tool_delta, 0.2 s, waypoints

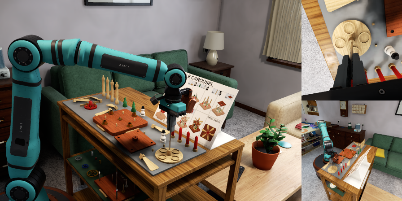R 104 530 1049, 0 100 -1, -61 0 79, 5. Base. Camera 675, 1 36 93, 100 -4 0

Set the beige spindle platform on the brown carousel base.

R501500495500500500495 B500500500
